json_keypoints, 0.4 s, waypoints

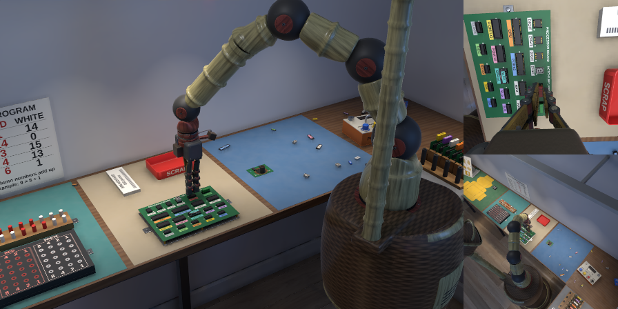R 583 255 57, 0 0 -100, 96 -27 0, 9. Base. Camera -520 1213 990, 60 -63 -49, -73 -69 -1
{"arm": {"points": [582.7, 254.9, 177.3, 569.1, 259.1, 57.3, 596.8, 251.4, 57.3]}, "base": [0.0, 0.0, 0.000]}

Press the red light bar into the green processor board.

{"arm": {"points": [582.7, 255.0, 168.0, 573.0, 257.8, 48.1, 592.3, 252.5, 48.0]}}
